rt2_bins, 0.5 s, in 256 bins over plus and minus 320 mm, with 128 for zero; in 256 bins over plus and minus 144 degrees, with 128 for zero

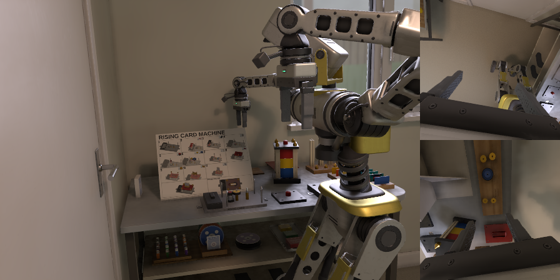R 157 -703 1023, 0 0 -100, 15 -99 0, 64. L 268 301 1179, 0 0 -100, 0 -100 0, 110. Base. Camera 560 1039 1293, -13 -97 -19, -99 14 -6

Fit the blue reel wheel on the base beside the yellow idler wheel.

0 128 128 128 128 128 128 106 128 128 128 128 128 128 0 160 128 128
